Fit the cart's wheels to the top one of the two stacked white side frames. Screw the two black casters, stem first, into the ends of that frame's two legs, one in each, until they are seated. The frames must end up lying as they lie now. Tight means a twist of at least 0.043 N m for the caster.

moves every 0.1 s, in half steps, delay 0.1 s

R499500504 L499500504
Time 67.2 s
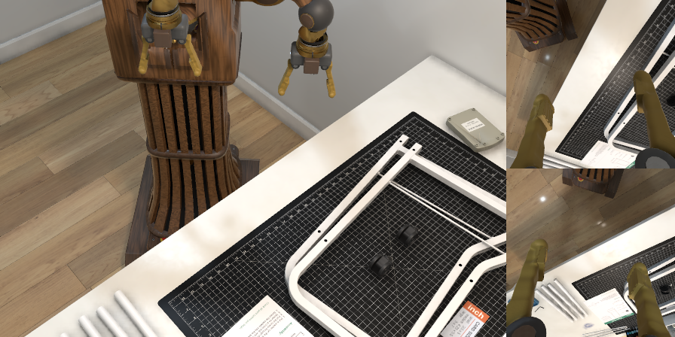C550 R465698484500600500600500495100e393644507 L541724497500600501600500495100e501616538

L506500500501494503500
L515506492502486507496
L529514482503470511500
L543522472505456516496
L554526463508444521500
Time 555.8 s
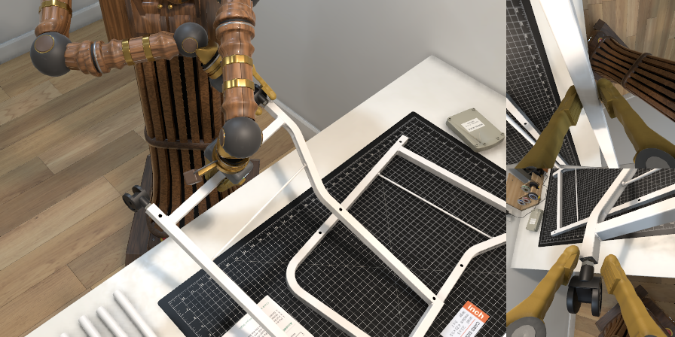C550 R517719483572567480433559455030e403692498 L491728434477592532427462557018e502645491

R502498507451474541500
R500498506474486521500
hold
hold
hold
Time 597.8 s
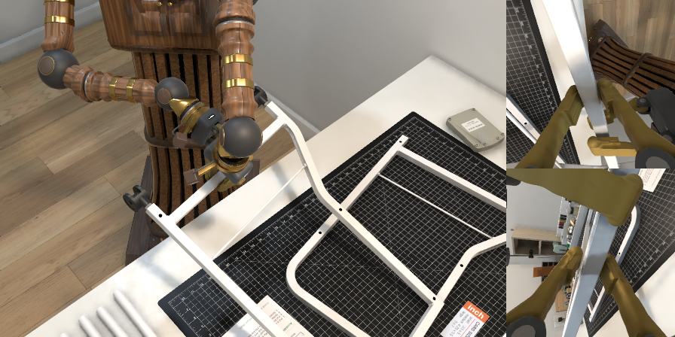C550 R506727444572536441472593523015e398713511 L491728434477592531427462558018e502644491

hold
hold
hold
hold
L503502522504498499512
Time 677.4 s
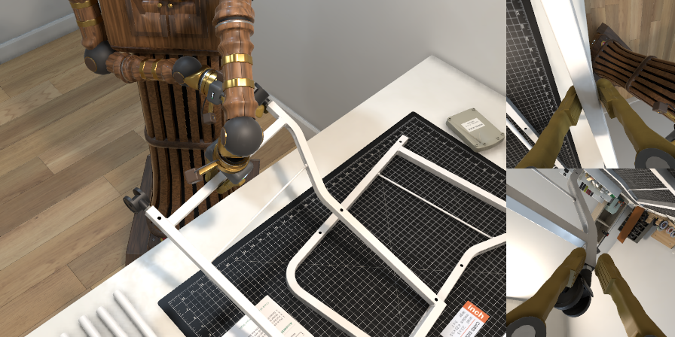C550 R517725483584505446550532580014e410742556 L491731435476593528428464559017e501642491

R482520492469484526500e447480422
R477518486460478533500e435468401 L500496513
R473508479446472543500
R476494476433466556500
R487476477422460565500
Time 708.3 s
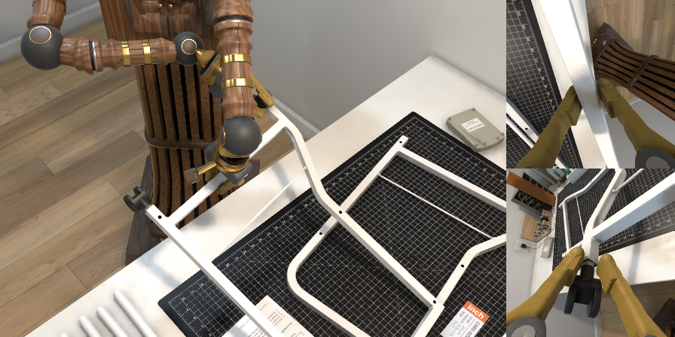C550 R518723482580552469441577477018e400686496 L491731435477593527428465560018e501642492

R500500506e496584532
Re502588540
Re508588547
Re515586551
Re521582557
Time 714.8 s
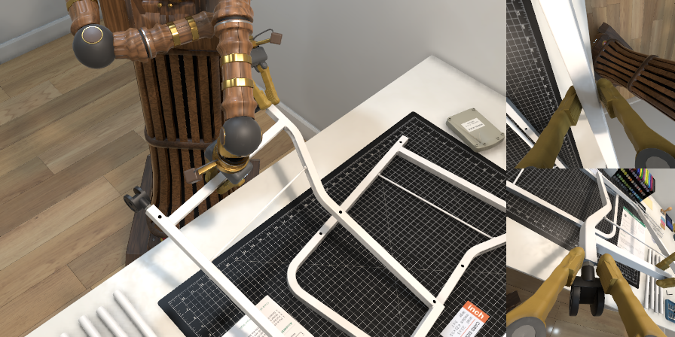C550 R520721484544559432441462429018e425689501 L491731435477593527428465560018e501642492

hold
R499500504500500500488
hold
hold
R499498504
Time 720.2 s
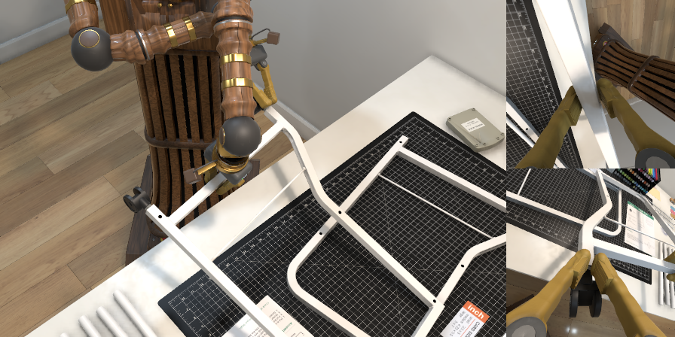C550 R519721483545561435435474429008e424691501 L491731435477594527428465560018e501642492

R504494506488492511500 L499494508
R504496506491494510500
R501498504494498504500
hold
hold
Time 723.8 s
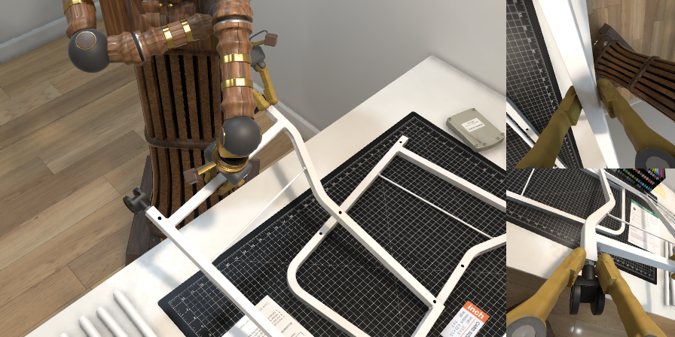C550 R519722483547563438434478428014e422692501 L491732435477594526428465560018e501642492

R497498501512508489500
R497500501512508489500
hold
hold
R499498502500504500500
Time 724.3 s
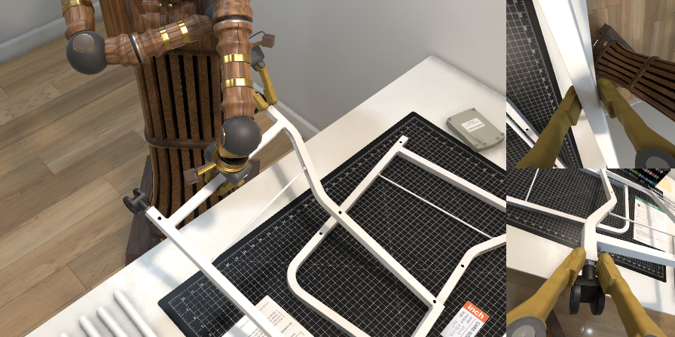C550 R519722483549564440432486429014e421694501 L491732435477594526428465560018e501642492

hold
hold
R499500502500504500510
R497500501500504500505
hold
R500498506
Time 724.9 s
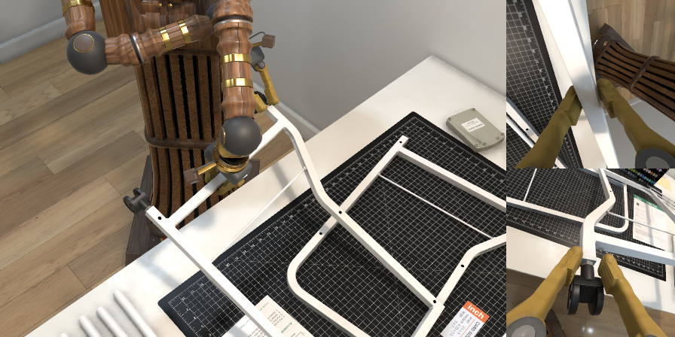C550 R519722483548564440431486429020e421694502 L491731435476594526428465560018e501642492

hold
hold
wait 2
R501494503503498497500
R504488501511498491500
R501490498532504473500
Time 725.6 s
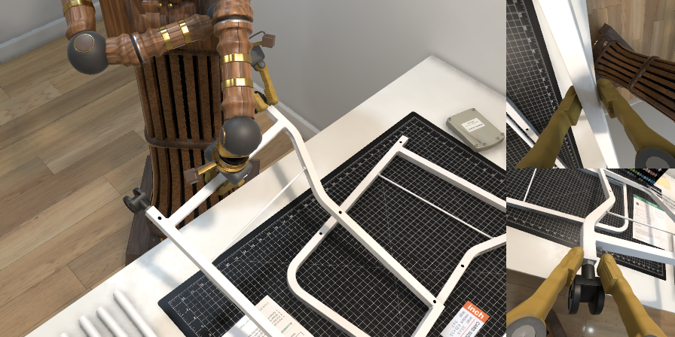C550 R519721483548564440430486430019e421694502 L491731435476594526428465560018e501642492

R497496497553512454505
R491502495568520440500
R489504494570522434500
R489508496564524439500e442584544
R492510499555524448500
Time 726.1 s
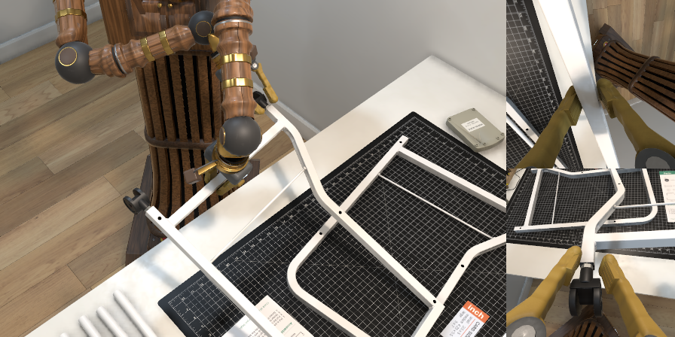C550 R518721481568563462429543445024e408709507 L491731435476594526428465560018e501642492

R496510505535516469500
R501508509515508486500
hold
hold
R500500506500500500500
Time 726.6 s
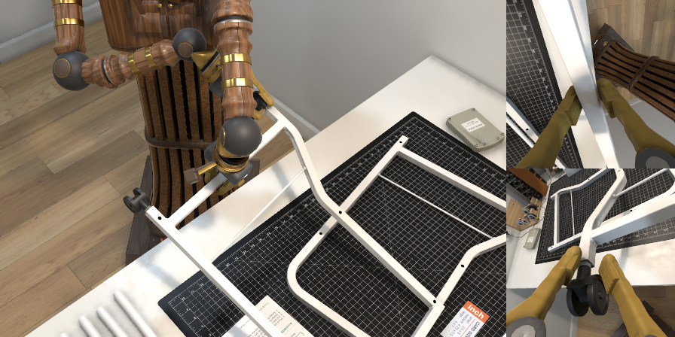C550 R517723481576556467435566462024e405716512 L491731435476594526428465560018e501642492

hold
hold
hold
R501498504
hold
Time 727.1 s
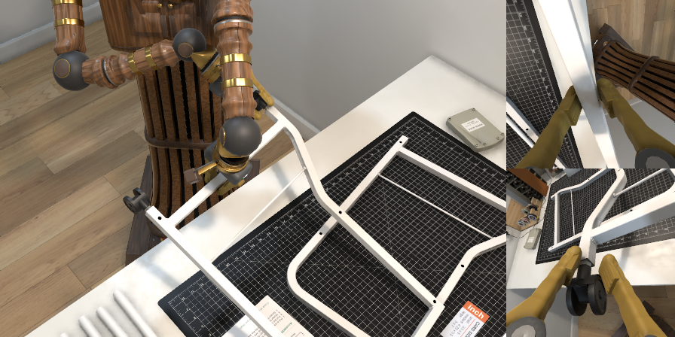C550 R517723482576556467435566462025e405716512 L491731435476594526428465560018e501642492

R502500507
R502500507500500500483
hold
hold
hold
hold
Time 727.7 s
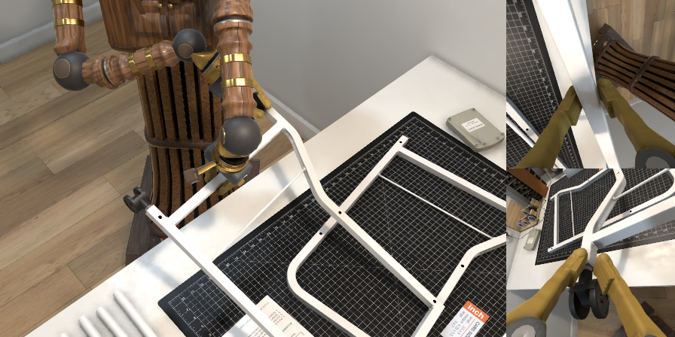C550 R517723481576556467435566463006e405716512 L491731435477594526428465561018e501642492

hold
hold
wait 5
R503494511500498500512
R505490510
hold
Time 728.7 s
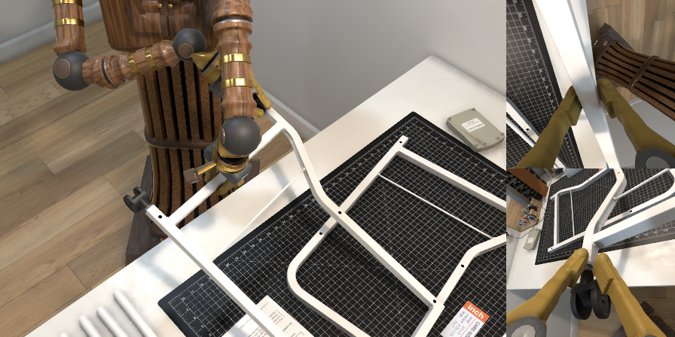C550 R517723481576556467435566462015e406716512 L491731435477594526428465561018e501642492

hold
L499494508
hold
hold
hold
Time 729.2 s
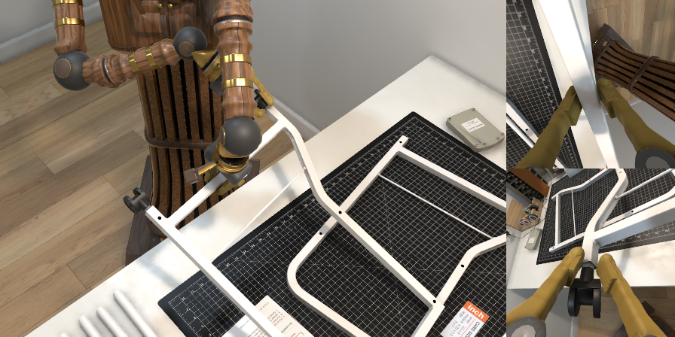C550 R518722481576556467435566462018e406715512 L491732435476594526428465560018e501642492

hold
R500498506491496510500
R501498509482492517500
R501498509482492515500
R503502511
hold
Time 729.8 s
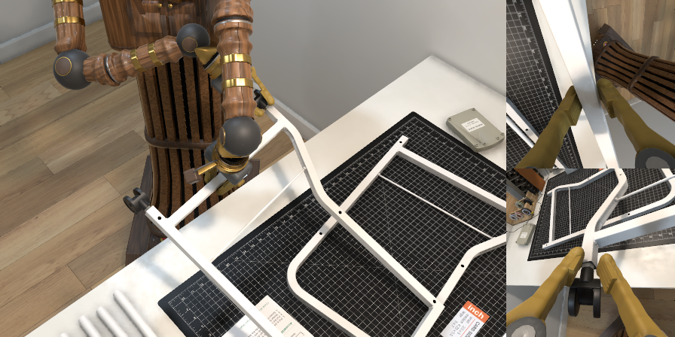C550 R518722482573559465432557454018e407712509 L491732435476594526428465560018e501642492

hold
hold
hold
hold
hold
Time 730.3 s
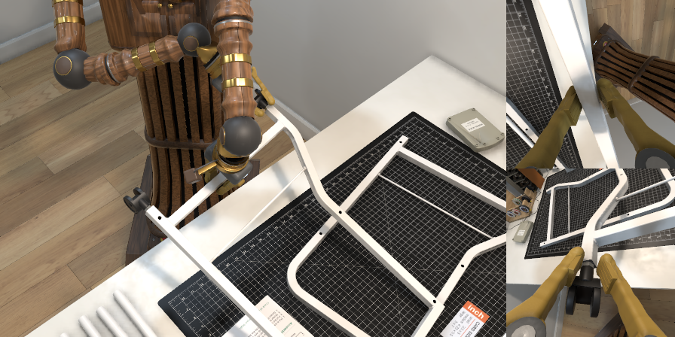C550 R518722482573559465432557454018e407712509 L491732435476594526428465560018e501642492

R502498507500500500488
hold
hold
hold
hold
hold
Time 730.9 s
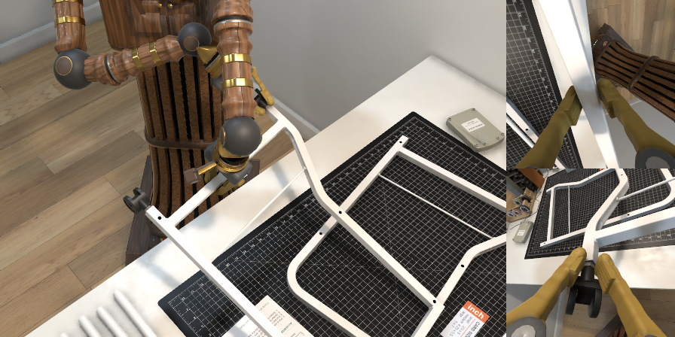C550 R518722482573559465432557454013e407712509 L491732435476594526428465560018e501642492

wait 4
R500502506511504493500
R498502506519508485500
R498502506518508485500
hold
hold
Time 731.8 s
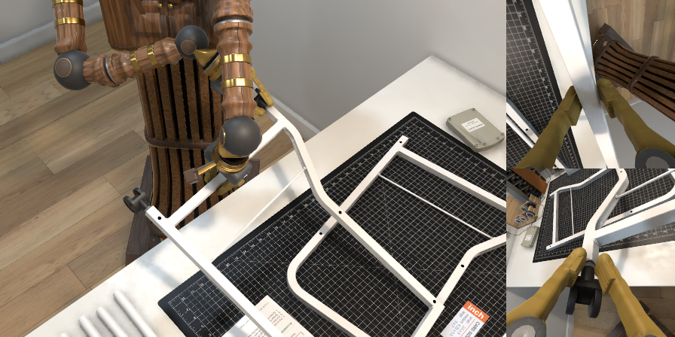C550 R518722482575557467434564461013e406715511 L490732435476594526428465560018e501642492

hold
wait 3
R500502506508504494500
R500502506514506490500
R500502506514506490500
hold
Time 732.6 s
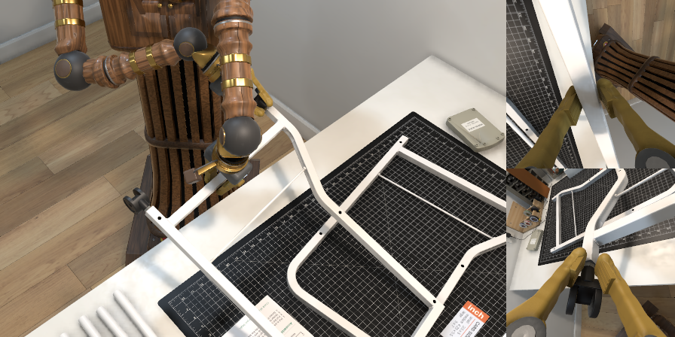C550 R518722482577555468436569465013e406717513 L491732435476594526428465560018e501642492

hold
hold
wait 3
R500502506506502496500
R500502506511506493500
hold
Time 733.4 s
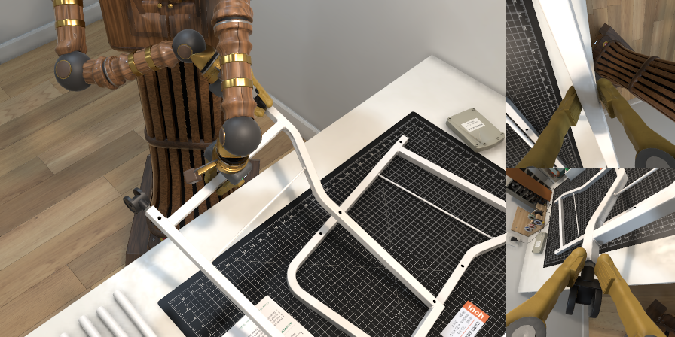C550 R518723482578554468438572469013e405718514 L491732435476594526428465560018e501642492

R500502506
R500502506503500499500
hold
hold
hold
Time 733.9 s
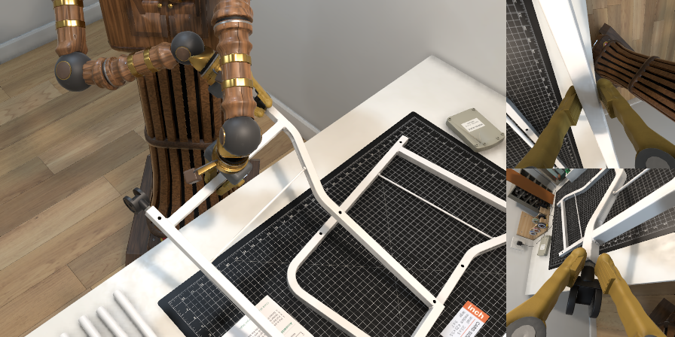C550 R517723482579553469439575474013e405719515 L491732435476594526428465560018e501642492

hold
R500502506500500500510
R500502506500500500506
hold
hold
R496496507
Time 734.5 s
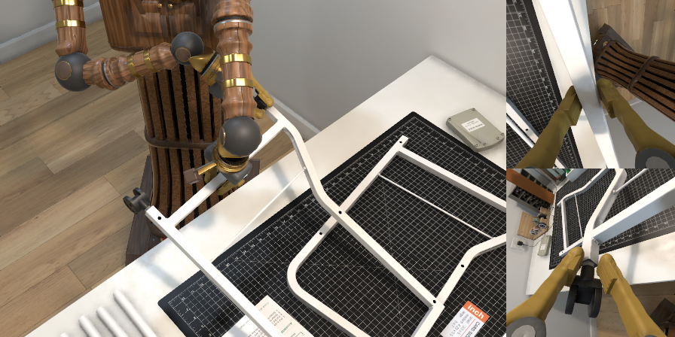C550 R518723482579553469440575474019e405719515 L491732435476594526428465560018e501642492

R489492509
R476484515
R464474520
R453468523499500502500e462492494
R446464523499498504500
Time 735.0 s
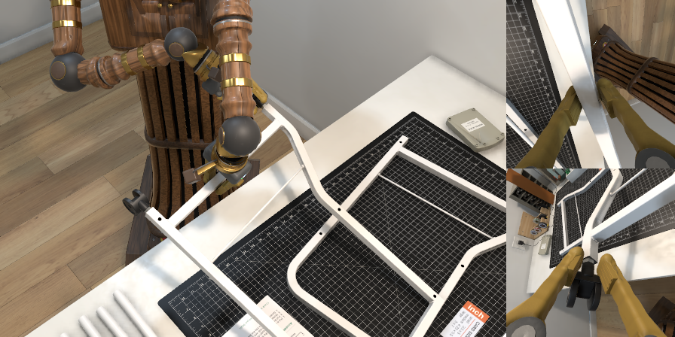C550 R513720483579553469440575474019e402719515 L490731435476594526427465559018e501642492

R439466506493496508500
R428472477483490513500
R417478444474486521500
R408480420465482529500e417426458
R406482408462480532500e422422462
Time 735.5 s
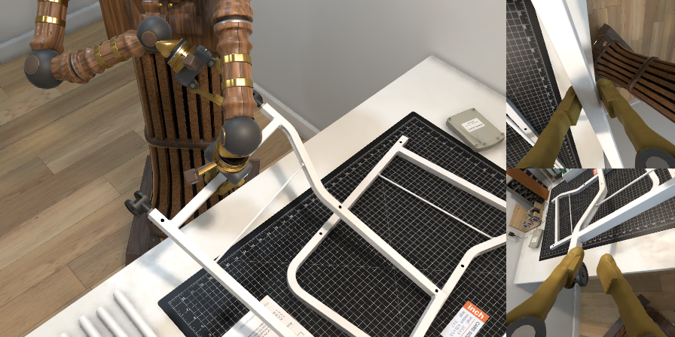C550 R497714479576556467435566462019e390714511 L491732435476594526427465559018e501642492

R403482403462480534500e426422470
R405484404462480532500e433426478
R411486406465482531500e446434485
R419492406467484529500e459444489
R426496405468484527500e474452489
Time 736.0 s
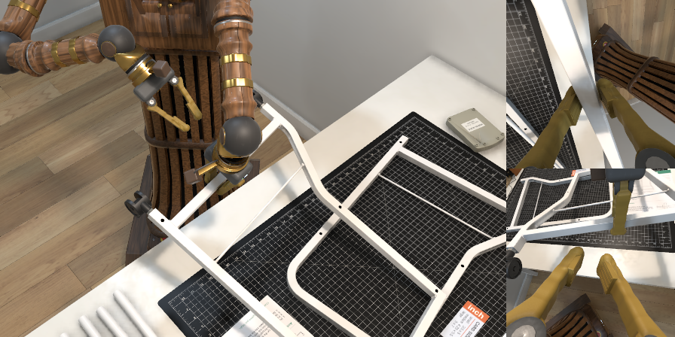C550 R477711456567563460430534437019e373698505 L491732435476594526427465559018e501642492

R430498399468484527500e485458489
R431500396469484526500e495464488
R433500396469484526500e504470487
R434500399469486526500e513474485
R444504408471488524500
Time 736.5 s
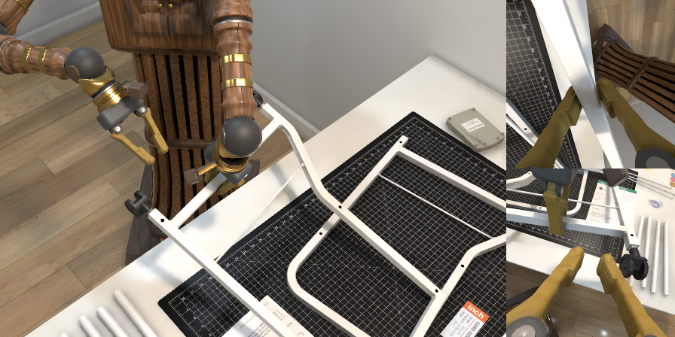C550 R461711433559566453435504424019e367688504 L491732435476594526427465559018e501642492

R463510425474488521500
R489520444480490517500
R512528462483492513500
R524528476486494510500
R525524487491496508500
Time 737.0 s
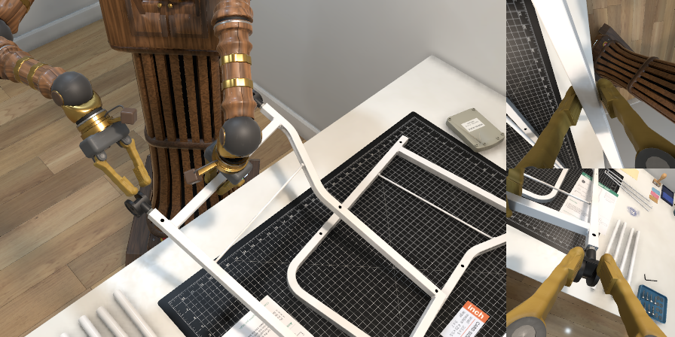C550 R456715417554565447443482420019e370685501 L491732435476594526427465559018e501642492

R518516495494498504500
hold
hold
hold
R505500504491490508500 L499494508500500500500
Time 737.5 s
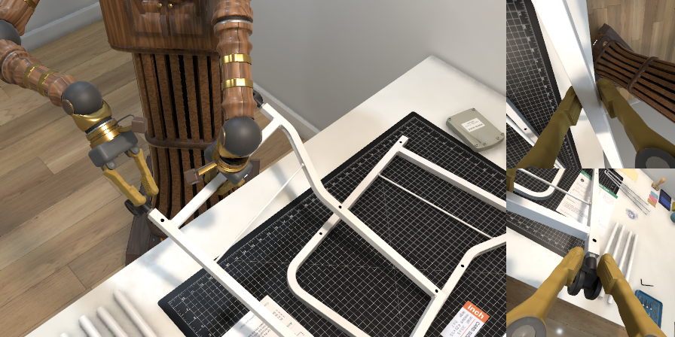C550 R459718415553564445444478420019e374686500 L491732435476594526427465559018e501642492

R511504499481480515500
R516506497470474522500 L499494508500498500500
R515508499465478524500 L499494508500498500500
R508504502473486519500e527510494 L501494509500498500500
hold
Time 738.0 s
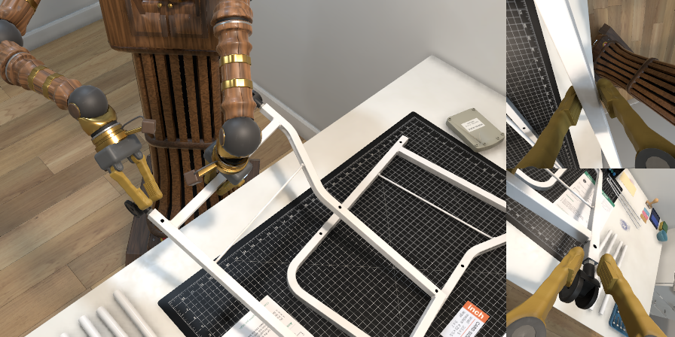C550 R461719413553561441460457419019e376685500 L490732435477594526426465558018e501642492

R500500506497498503500 L501494511
R500498506
hold
hold
R506496508497498503494
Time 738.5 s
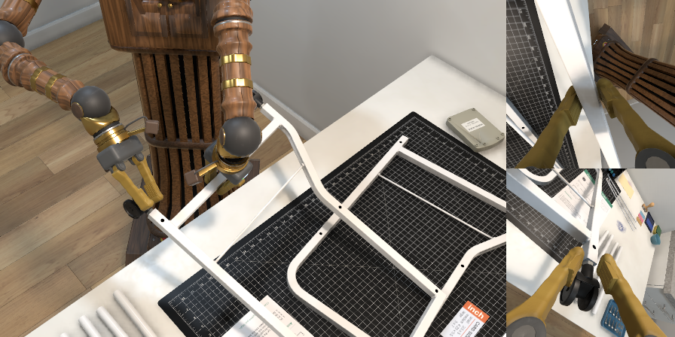C550 R461720413552561440462453420019e376686500 L491732435477594526426465557018e501642492

R510496508492496506500
R511500510475488517500
R507508511461480529500
R501514511447474540500
R499516510442472544500
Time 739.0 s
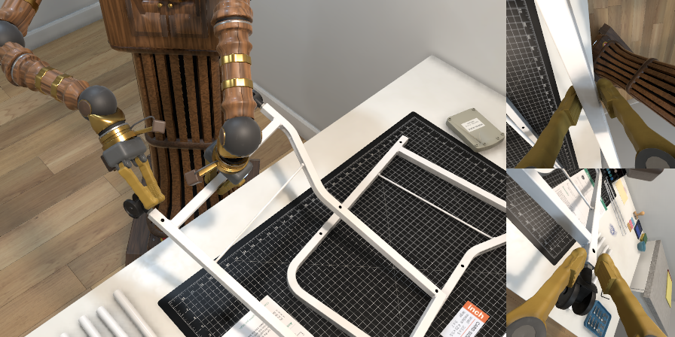C550 R463720413550556434476436427013e376686500 L491732435477594526426465557018e501642492

R499514508447476540500
R499510508461482529505
R501504504494496504500e518504495
R501500504525510483500
R502494501544520468500
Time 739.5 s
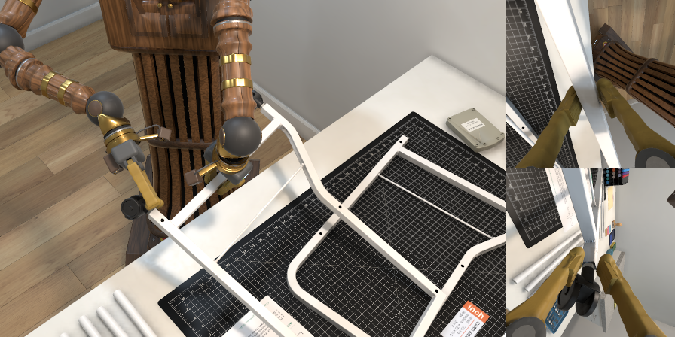C550 R462723413548548426499417445018e375690501 L491732435477594526426465557018e501642492

R501492503547522465500
R501494504533516475500
R502496507
hold
hold
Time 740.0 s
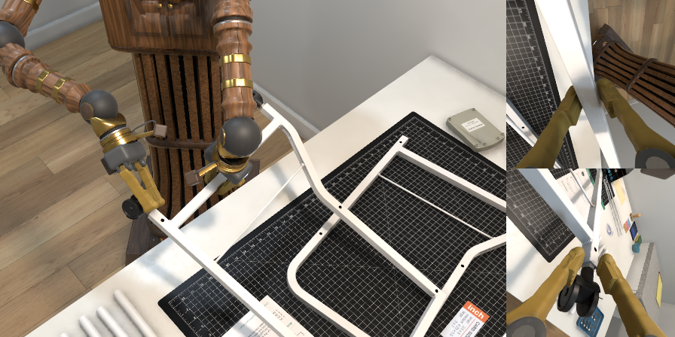C550 R462722412550556434477435428018e376687500 L491732435477594526426465557018e501642492

hold
R499502508502498501500
R498504506
R496504505
R496504505
hold
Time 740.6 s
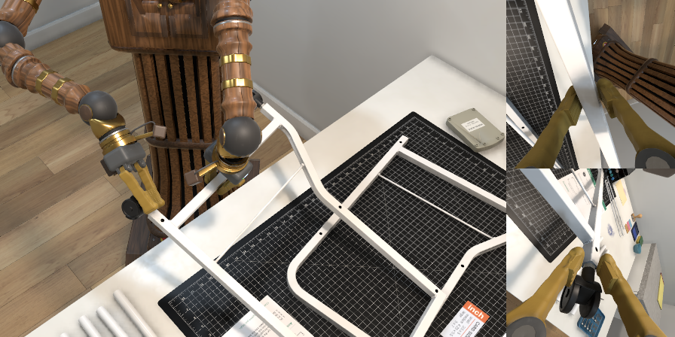C550 R462722412550556434477435427018e376686500 L491732435477594526426465557018e501642492

hold
hold
hold
R498500506500500500488
hold
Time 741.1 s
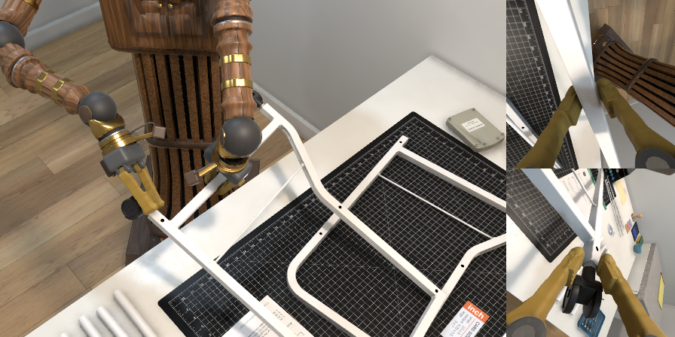C550 R462723412550556434477435427018e376687500 L491732435477594526426465557018e501642492

hold
hold
hold
hold
hold
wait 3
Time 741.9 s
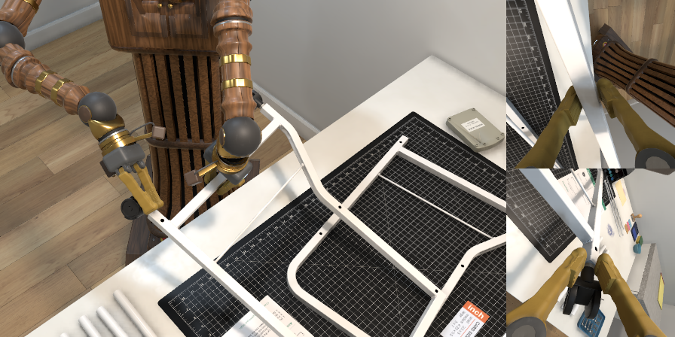C550 R462723412550556434477435427013e376687500 L490732435477594526425465557018e501642492

R498500508510506495500
R498498506519510487500
R496498505518508489500
hold
hold
R498500508
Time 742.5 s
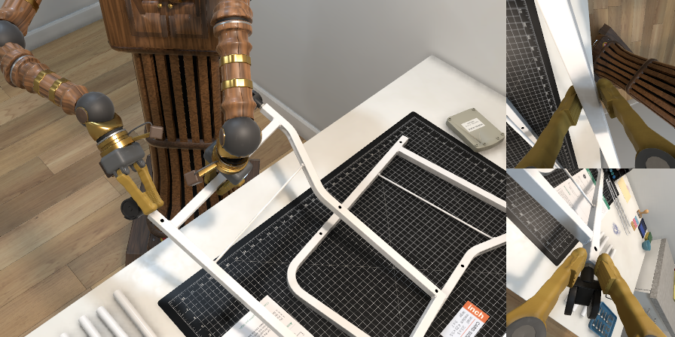C550 R462722411551559437470444423012e377686499 L490732435476594526425465557018e501642492

hold
hold
R496500505508504494500e527508494
R496498505514508490500
R496500505513508492500
R496500505
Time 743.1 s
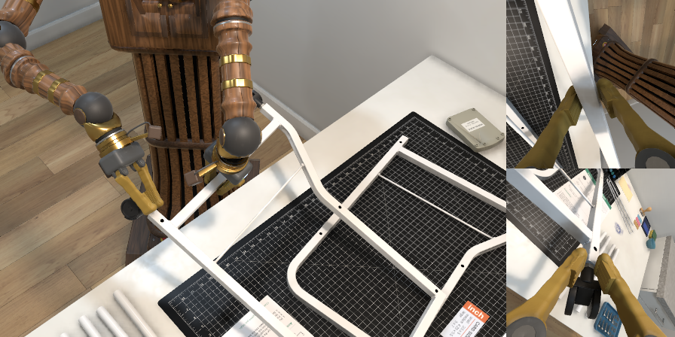C550 R462722411552560439466449421012e377686499 L490732435476594526425465557018e501642492

hold
hold
hold
R496500505508504496500
R494498504513506492500
R494498504513506492500
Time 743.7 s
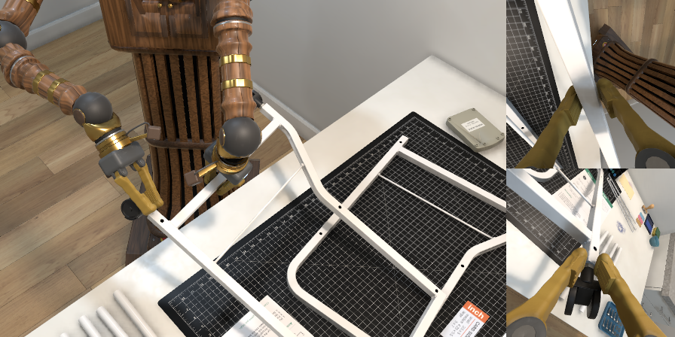C550 R462722411552561440464452420012e378686499 L490732435476594526425465557018e501642492

hold
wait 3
R499498508500500500500
hold
hold
hold
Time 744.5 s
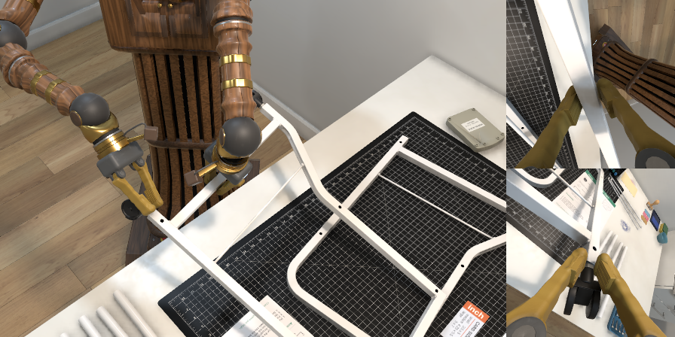C550 R462722411554562442460458418011e378686499 L490732435476594526425465557018e501642492

R499498508
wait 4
R499498508500500500510
R499498508500500500507
hold
hold
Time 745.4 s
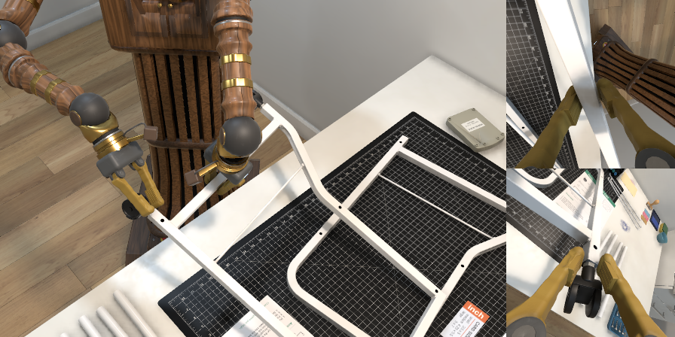C550 R462722411554562442460458418018e378686499 L491732435477594526425465557018e501642492

R501498509497500501500
R501496509494500504500
R501498511481494515500
R500500513460484531500
R501504511458480533500
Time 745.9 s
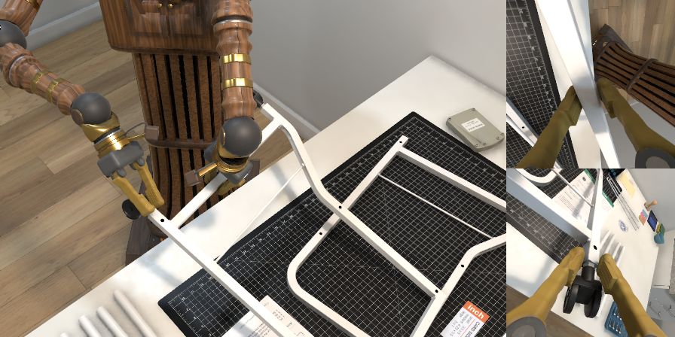C550 R462722411552561440462454420018e377686499 L491732435477594526425465557018e501642492

R498504508472486520500
R496504505
hold
hold
hold
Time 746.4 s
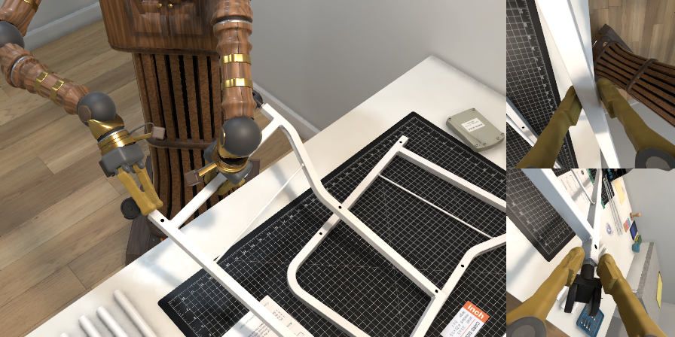C550 R461722411550555433476435428018e376687500 L491732435477594526425465557018e501642492

R501500509
R501500509502500501491
R501500509502500501491
R501500509500500500492
R501500509500500500493
R501500509500500500493
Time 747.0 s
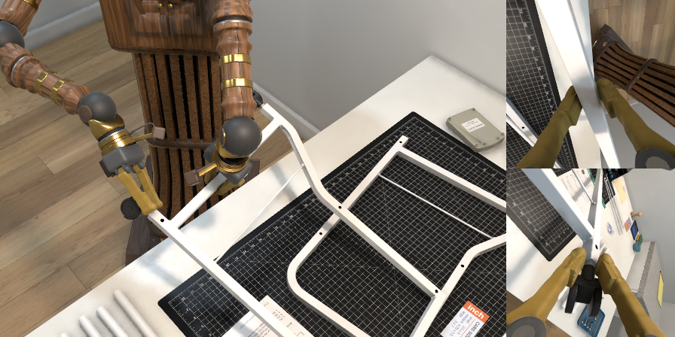C550 R461723411549556433476435428014e376686500 L491732435477594526425465557018e501642492

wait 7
R501498509
hold
hold
R502498507511504491500
R502496507522510484500
R502496507519510485500
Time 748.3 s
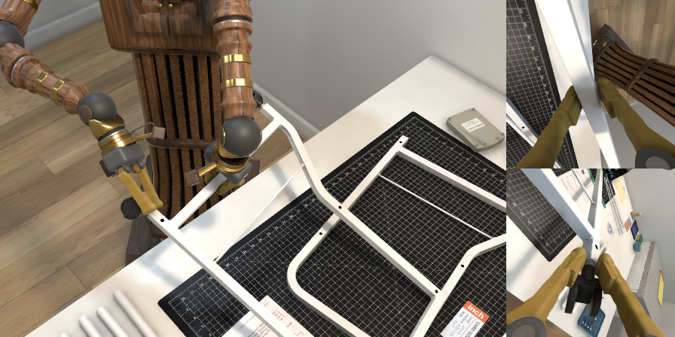C550 R461723411550556434475436427014e376686500 L491732435477594526426465557018e501642492

hold
hold
hold
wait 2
R500498506508504494500e527506494
R500498506516506488500
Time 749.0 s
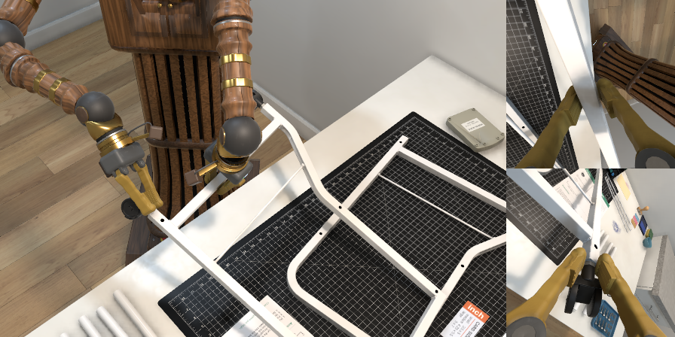C550 R462722411550559437468445423014e377686499 L491732435477594526425465557018e501642492

R500498506516506488500
R500498506
R500498506503502499500
hold
hold
